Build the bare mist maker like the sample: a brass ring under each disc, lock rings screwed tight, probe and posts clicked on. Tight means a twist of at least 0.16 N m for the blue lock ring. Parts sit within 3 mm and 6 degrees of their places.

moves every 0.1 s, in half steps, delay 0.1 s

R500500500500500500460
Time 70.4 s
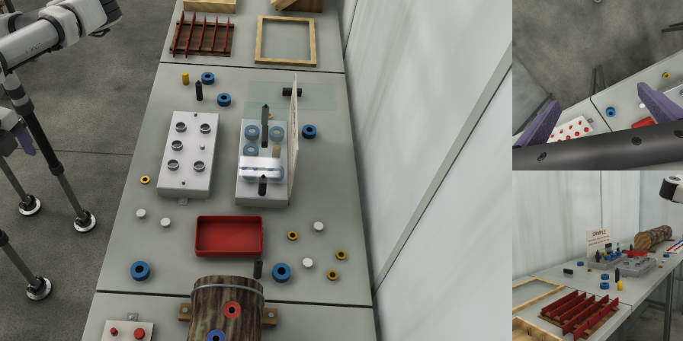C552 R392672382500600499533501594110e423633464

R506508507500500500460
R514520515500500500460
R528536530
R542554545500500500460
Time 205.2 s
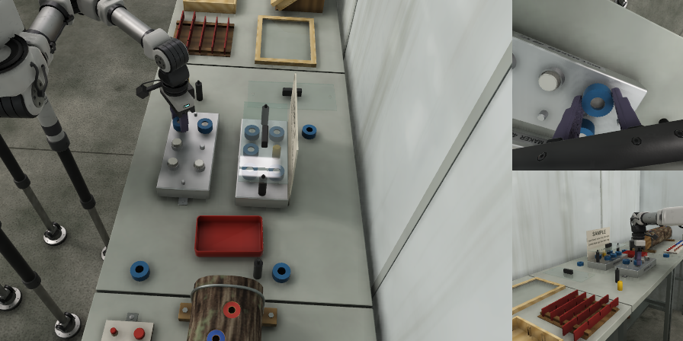C552 R458725470501600500455500589041e386661524

R503504503500614502500
R503504503500606500500
R502502501500568500500
hold
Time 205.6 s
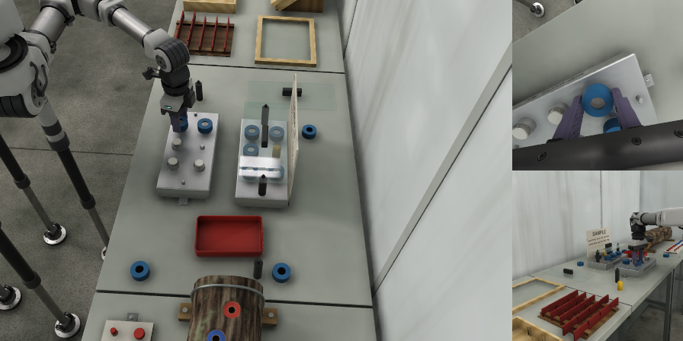C552 R458725470500600500535500594041e387661524

hold
hold
R502502501500502500510
R502502501500502500509
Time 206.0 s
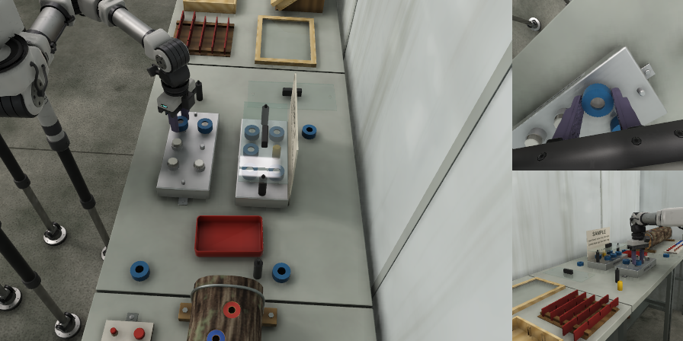C552 R458725470500600500545500589041e387661524

hold
hold
hold
R500500500
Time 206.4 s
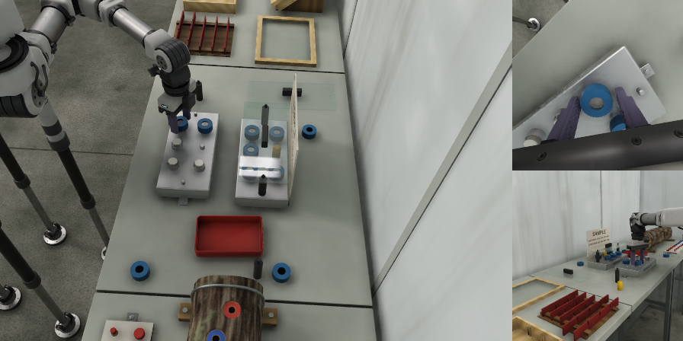C552 R459725470500600500546500589050e387661524

R500500500500482500500
R500496500500454500500e500506500
R500496500502424500500
R500498500502400500500
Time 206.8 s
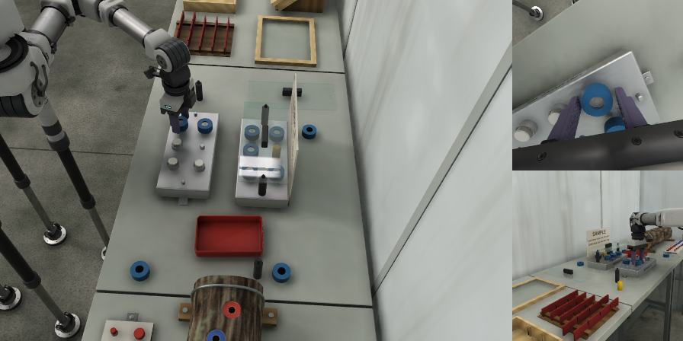C552 R458725470500600500524500597050e387662524

R500500500500390498500
R500500500500386498500
R500500500500384500500
R500500500500384500500
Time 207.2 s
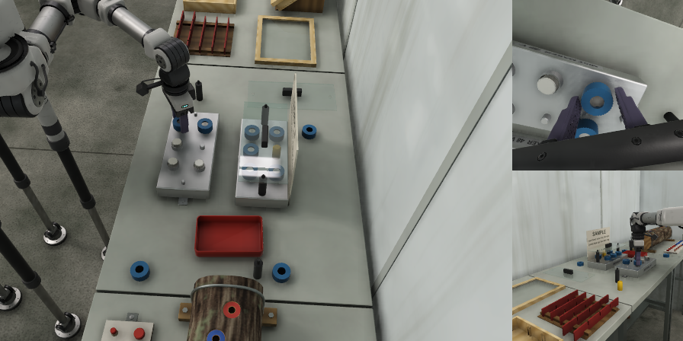C552 R458725470501600500445500584050e387660524

R500500500502386500500e502496500
R500500500500386500500
R500500500500384500500
R500500500500384500500
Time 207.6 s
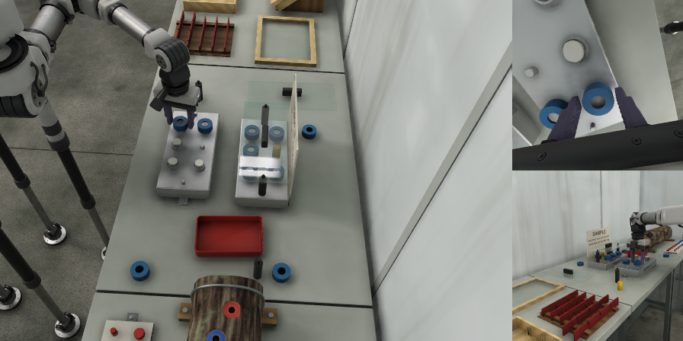C552 R459725470500600500401500513050e387659524

R500500500500386500500
R500500500502386500500e502496500
R500500500502384500500
R500500500500384500500
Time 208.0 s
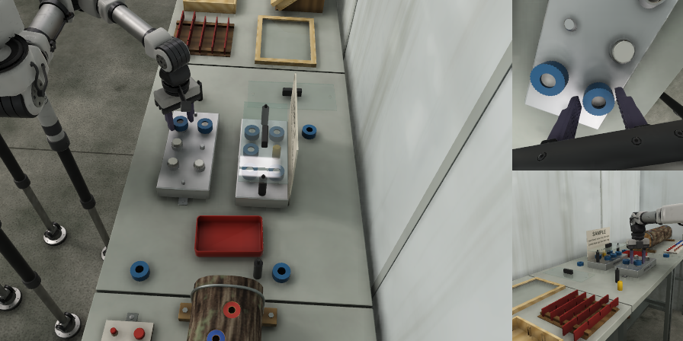C552 R459725470500600501425501433050e387658523

R500500500500384500500
R500500500501386498500e496498501
R500500500501386498500
R500500500500384500500
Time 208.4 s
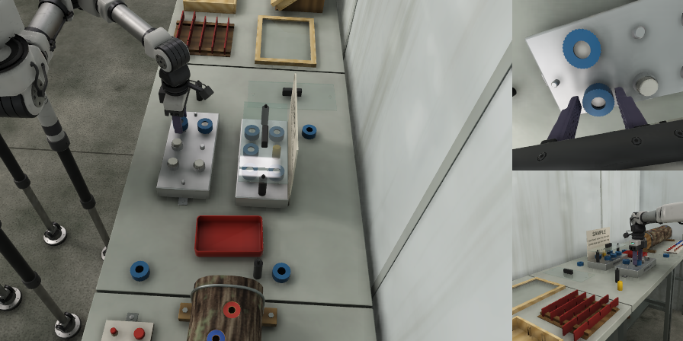C552 R458725470501600501502501400050e387656523

R500500500500384500500
R500500500502386500500
R500500500502386500500
R500500500500384500500e500498500
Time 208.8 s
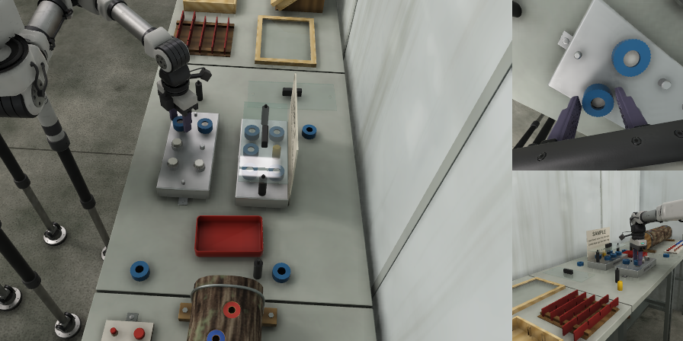C552 R458725470500600501577500436050e387654523

R500500500500400500500
R500500500500428500500
R500500500500458500485
R500500500500482500500
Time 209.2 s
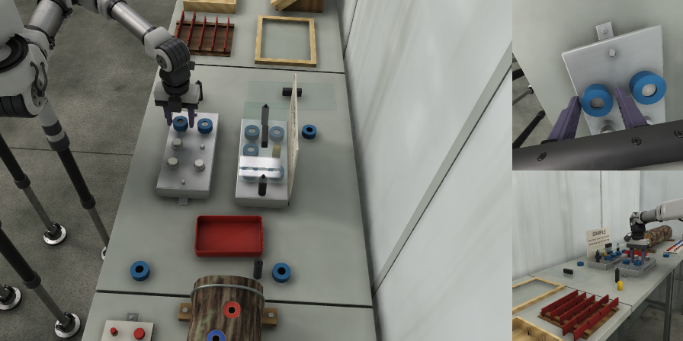C552 R459725470500600500600500496050e387653523

hold
hold
hold
hold
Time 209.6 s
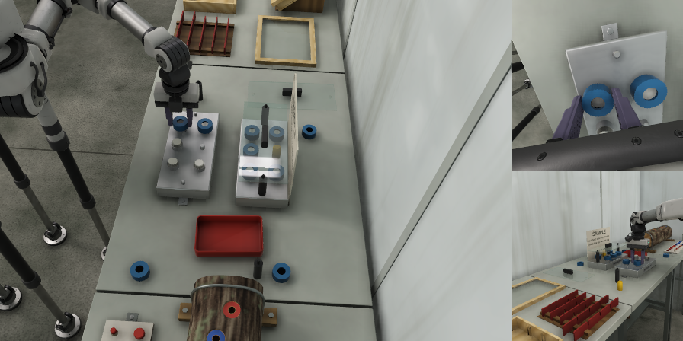C552 R458725470500600500600500500041e387653523

R502500500500516498500
R502500500500546498492
R502500500500576500500
R502500500500596500500
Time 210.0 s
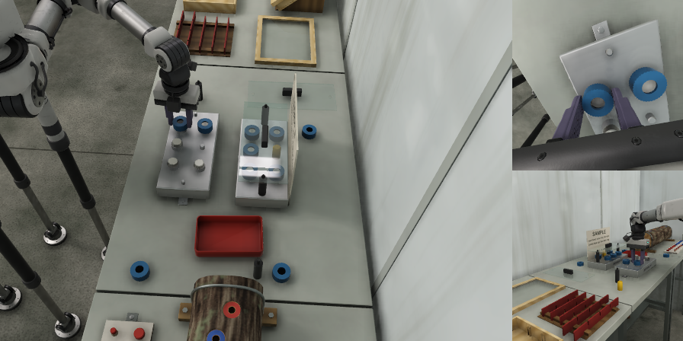C552 R458725470500600500597500478041e387653523

R500500500500606500500
R500500500500610500500e497514503
R500500500498610500500
R500500500498610500500
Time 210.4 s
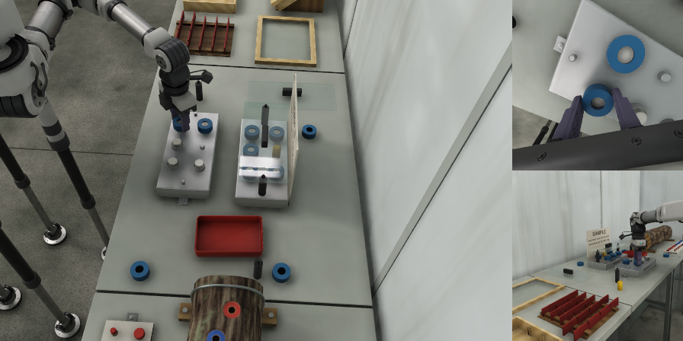C552 R459725470501600501553500415041e387655523

R500500502498608500500
R500500502498608500500
R500500502498610500500
R500500502498610500500
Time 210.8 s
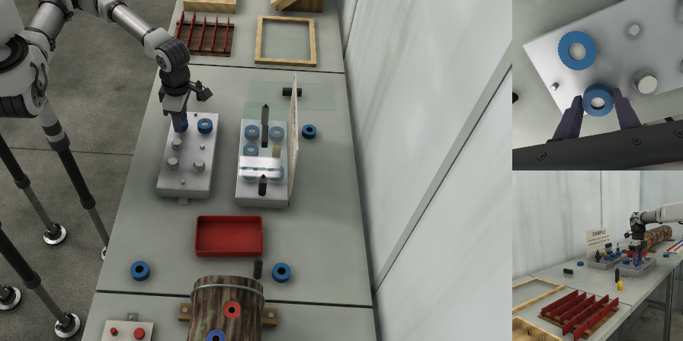C552 R459725470500600501474501403041e387656523

R499500502498610500500
R499500502498608500500e496512501
R501500504500608502500
R501500504500610502500
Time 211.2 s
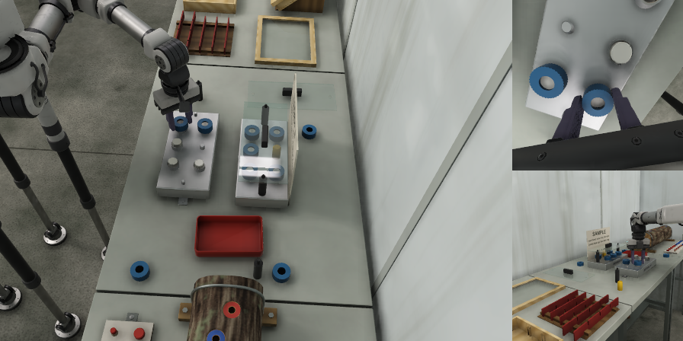C552 R458725469501600500412501453041e387658523

R501500504499610502500
R501500504499608502500
R501500504500608502500
R501500504500610502500e500510502
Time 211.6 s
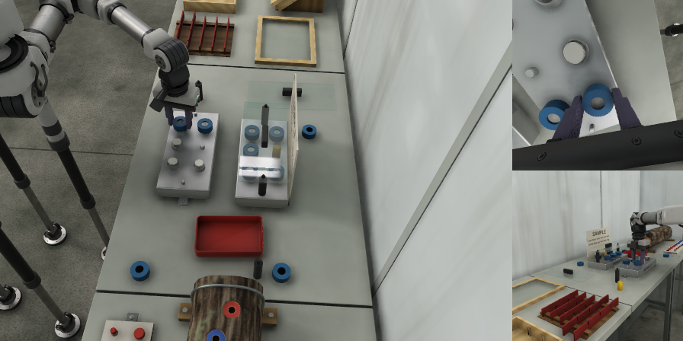C552 R458725469501600500405501532041e387659524

R503500503500610502500
R503500503500608500500
R503500503500608500500
R503500503500610500500
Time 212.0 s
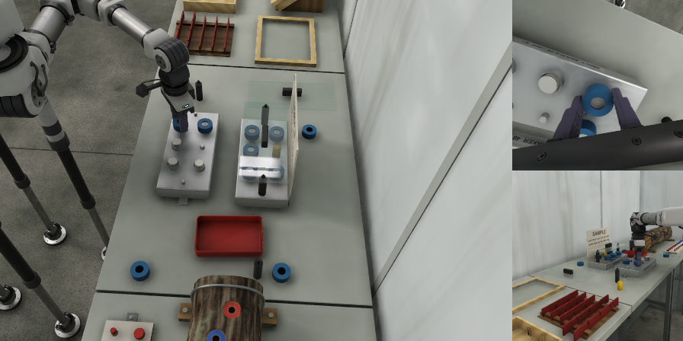C552 R458725470500600500458500591041e387661524

R503500503500610500500
R503500503500608500500
R504500501500584498500
R504500501500542498500
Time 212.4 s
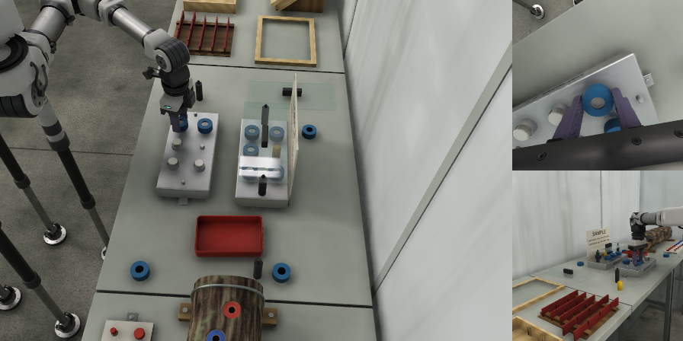C552 R458725470500600500536500593041e387661524

hold
hold
R502500501500500500510
R502500501500498500509
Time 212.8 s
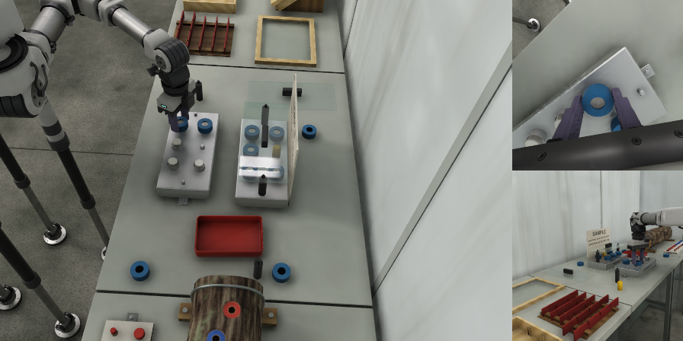C552 R458725470500600501546499589041e387661524

R502500501500498498500
hold
hold
hold
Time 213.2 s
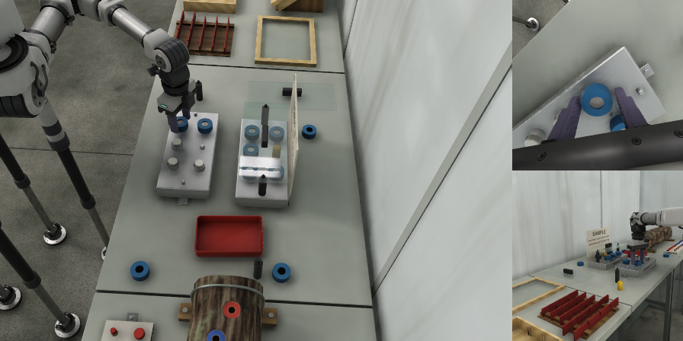C552 R458725470501600501546499589050e387661524

R500500500500494500500
R500500500500468500500
R500500500500438500500e502506500
R500500500500412500500
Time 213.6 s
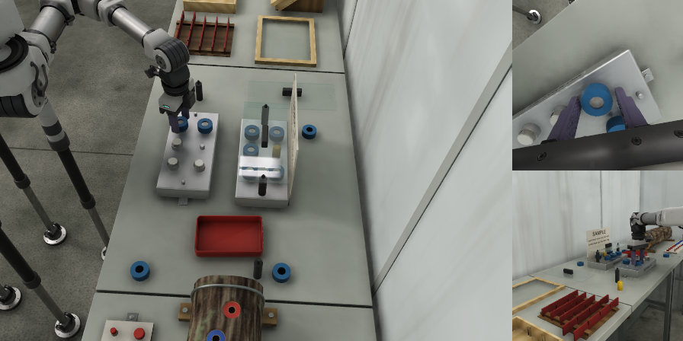C552 R458725470501600500531499595050e387661524

R500500500500394500500
R500500500500386500500
R500500500500386500500
R500500500500386500500
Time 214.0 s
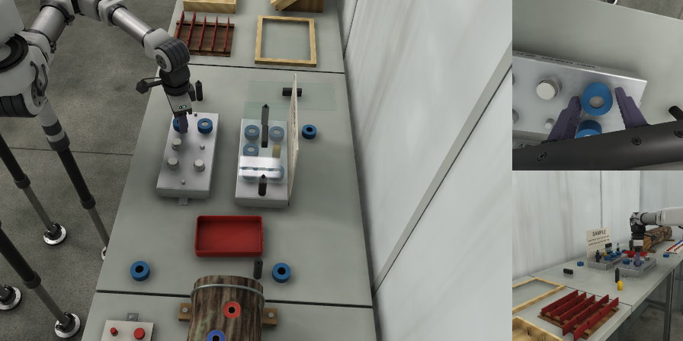C552 R458725470500600500454500589050e387661524

R500500500502384500500e502498500
R500500500502384500500
R500500500500386500500
R500500500500386500500
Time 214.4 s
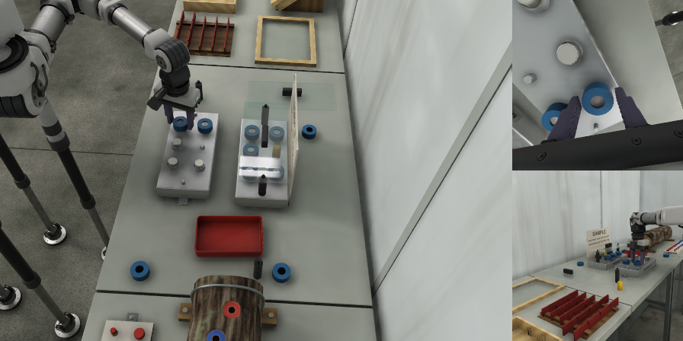C552 R458725470500600501403500523050e387660524

R500500500500384500500
R500500500501384498500e498500500
R500500500501384498500
R500500500500386500500
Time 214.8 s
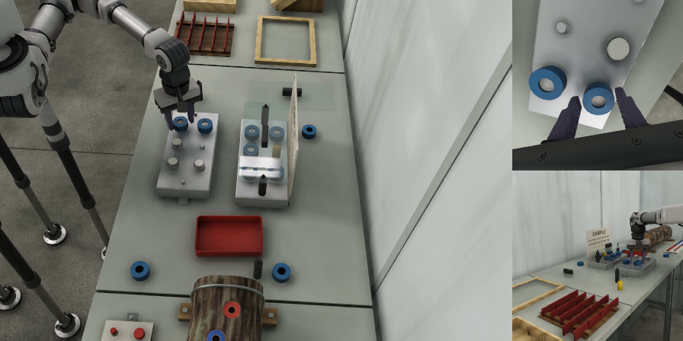C552 R458725470501600501419501441050e387658524

R500500500500386500500
R500500500500384500500
R500500500500384500500
R500500500502386500500e502498500
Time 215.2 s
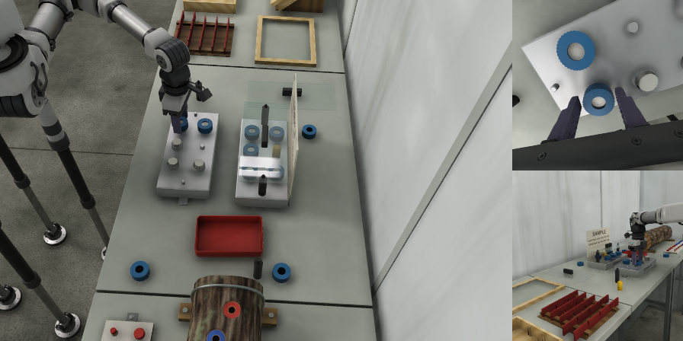C552 R458725470500600500492500400050e387657523

R500500500502386500500
R500500500501384498500
R500500500500384498500
R500500500500386500500
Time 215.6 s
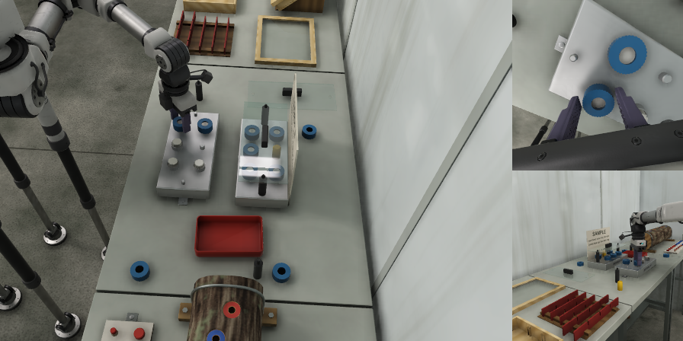C552 R458725470501600501570500429050e387655523

R500500500500390500500
R500500500500414500500
R500500500500442500485
R500500500500470500500e502504500
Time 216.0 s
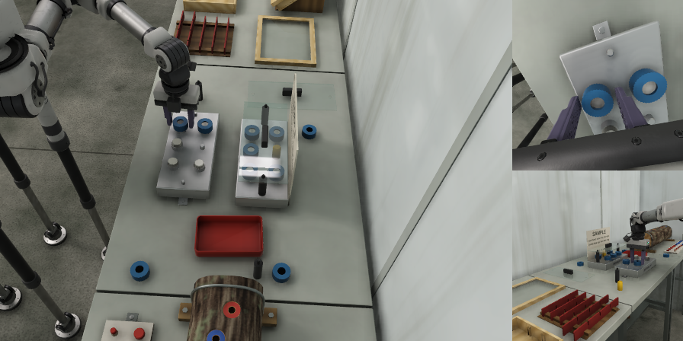C552 R458725470501600500600499492050e387653523

hold
hold
hold
R502500500500500500500
R502500500500504500492
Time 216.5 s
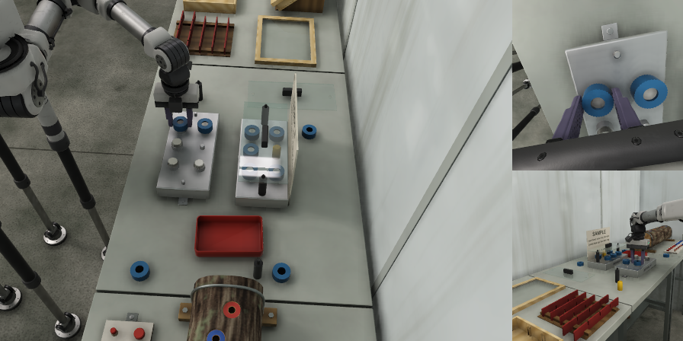C552 R458725470500600500600500500041e387654523

R502500500500530500500
R502500500500562500500
R502500500500588500500
R500500500500602500500
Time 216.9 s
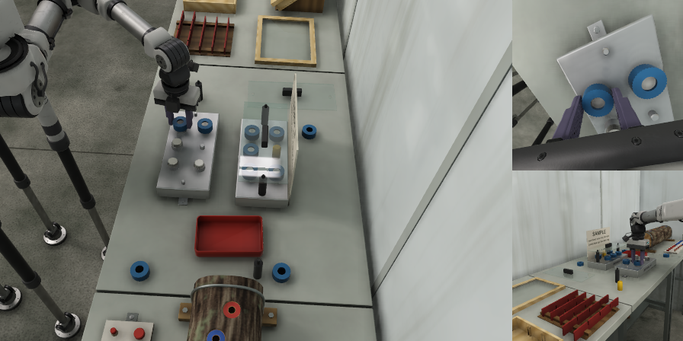C552 R458725470500600500595500470041e387654523

R500500500500608500500
R500500500500610500500e502512500
R500500500500610500500
R500500500499610502500
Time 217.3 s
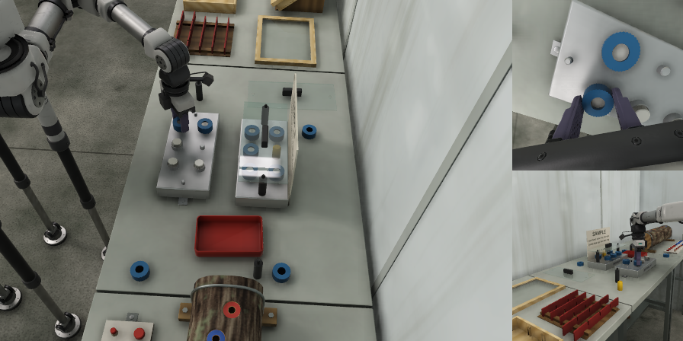C552 R459725470501600501544500410041e387655523

R500500502500610502500
R499500502500610500500
R499500502498608500500
R499500502500608500500
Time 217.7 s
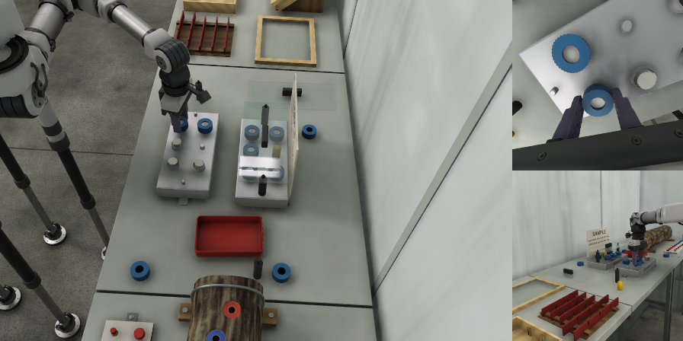C552 R459725470501600500464501407041e387657523

R499500502500610500500e500512500
R500500502500610502500
R501500504500610502500
R501500504499608502500
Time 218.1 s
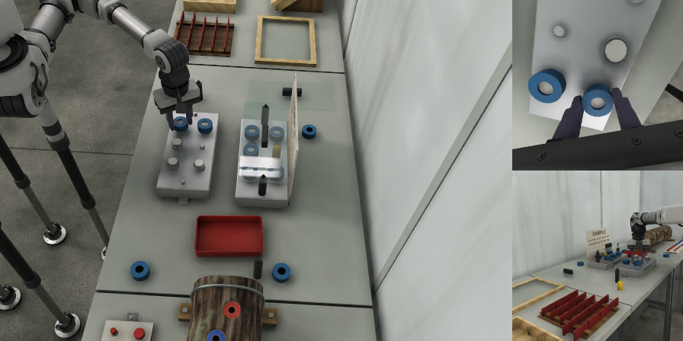C552 R458725469501600501408501462041e387658523

R501500504499608502500
R501500504500610502500
R501500504500610502500e500508502
R501500504500608502500
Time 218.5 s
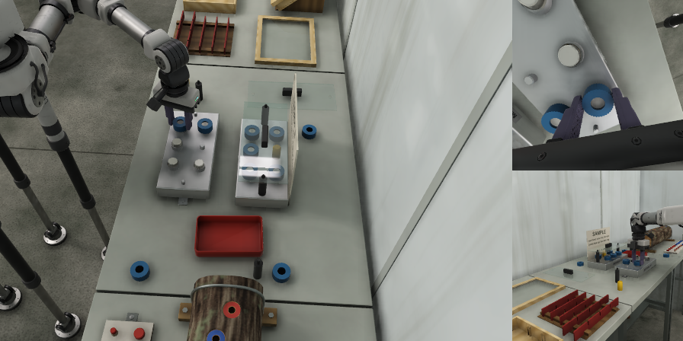C552 R458725469501600500409501542041e387659524

R503500503500608502500
R503500503500610500500
R503500503500610500500
R503500503502610500500e502504500
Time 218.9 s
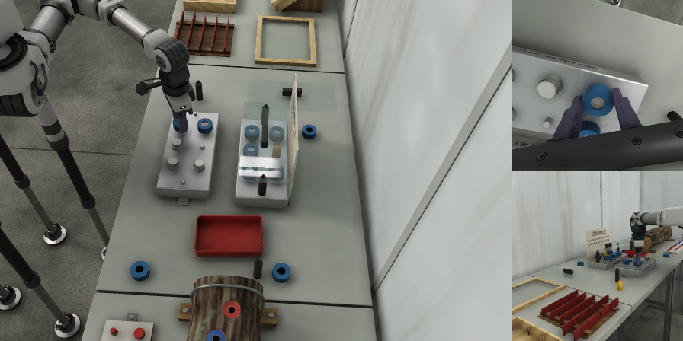C552 R458725470500600500468500595041e387660524

R505500503500608500500
R505500503500602500500
R504500501500564498500
R504500501500524498500
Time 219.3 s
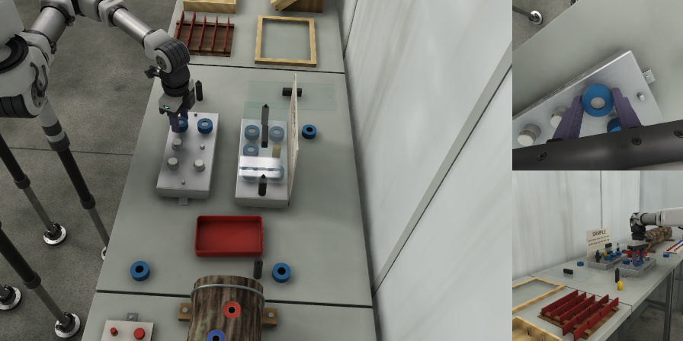C552 R458725470500600500542500591041e387661524

hold
hold
R504500501500498498510
R504500501500498498509
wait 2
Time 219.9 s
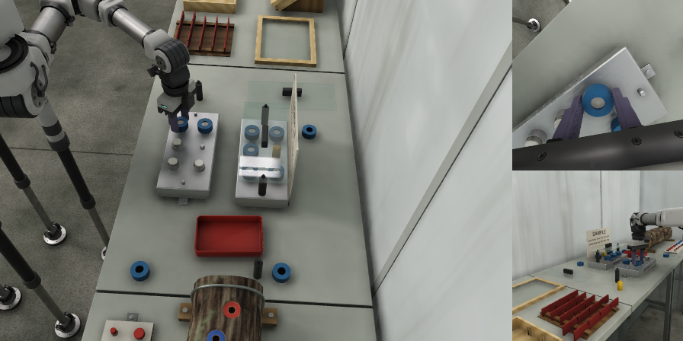C552 R458725470500600501546500589041e387661524

hold
hold
R498500500500494500500
R498500500500468500500
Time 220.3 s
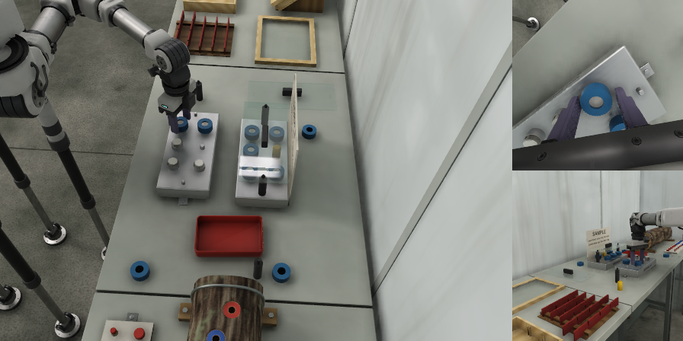C552 R459725470500600500545499589050e387661524

R498500500500438500500
R498500500500412500500e496500501
R498500500500394500500
R500500500502386500500
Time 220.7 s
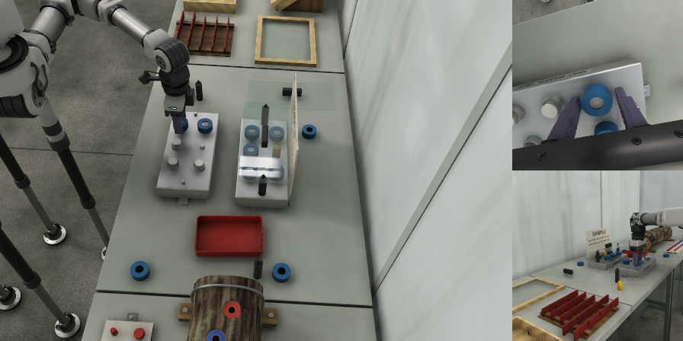C552 R458725470500600500495500600050e386661524

R500500500502384500500e504500499
R500500500500386500500
R500500500500386500500
R500500500500384500500
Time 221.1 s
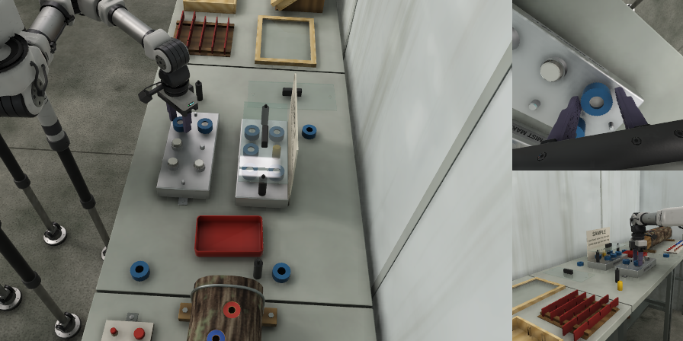C552 R458725470500600500421500562050e387661524

R500500500502384500500
R500500500502384500500
R500500498500386498500
R500500500500386498500e494504501
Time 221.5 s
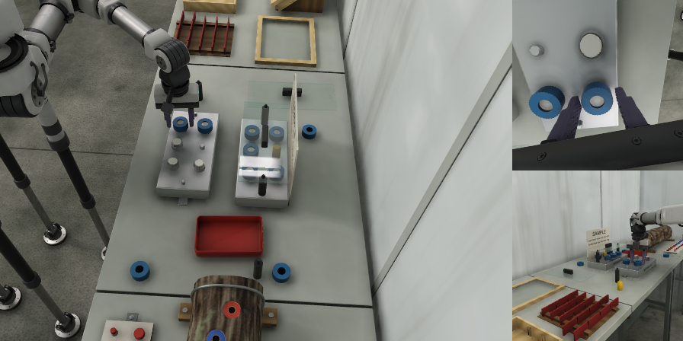C552 R458725470500600501402500480050e387658524

R500500500500384500500
R500500500500384500500
R500500500502386500500
R500500500502386500500
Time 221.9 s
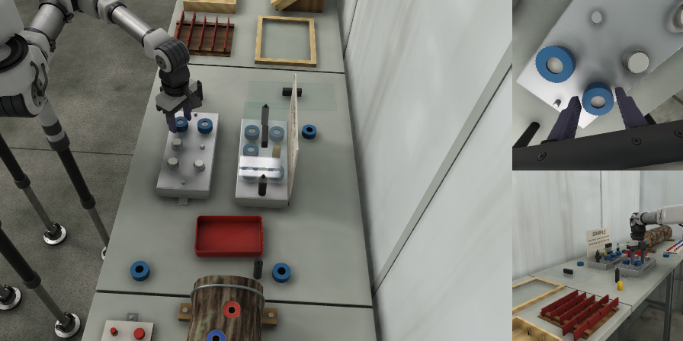C552 R458725470500600500451500413050e387658524

R500500500500384500500
R500500500500384500500e498500500
R500500500502386500500
R500500500502386500500
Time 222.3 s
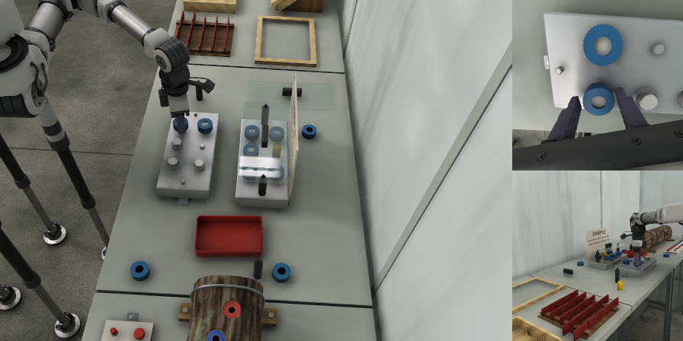C552 R458725470500600500534500406050e387657523

R500500500501384498500
R500500500500384498500
R500500500500390500500e500498500
R500500500500414500500
